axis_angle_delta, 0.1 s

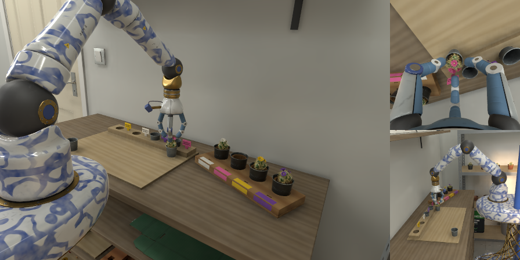R 551 17 93, -1 -1 -100, 85 53 -1, 43, tips 0 -29 147, 25 15 147, -26 15 147. Base. Camera -167 -523 435, 81 49 -33, 53 -84 5

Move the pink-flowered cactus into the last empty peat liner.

position: 0.0 -0.1 -1.4; rotation: 0.16 -0.99 -0.02 0.1; gripper: 4.3; thumb: 0.0 0.0 0.0; index: 0.0 -0.1 0.0; middle: 0.0 0.0 0.0
base: 0.0 0.0 0.0
